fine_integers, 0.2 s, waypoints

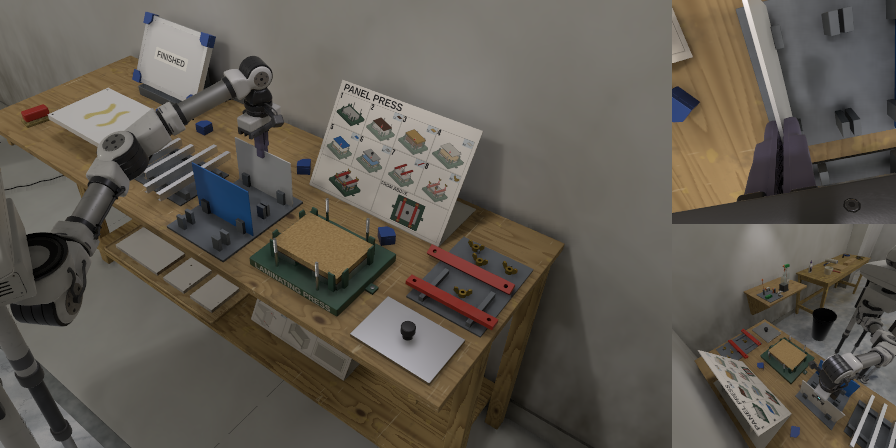R 804 315 134, -1 1 -100, -91 -42 0, 2. Base. Camera 370 -978 1029, 34 68 -65, 89 -45 -1
80429,31515,13425,-26401,16975,185,246,0,0,0

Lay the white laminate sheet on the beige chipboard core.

80428,31512,14078,-26406,16972,181,0,-6,2,0
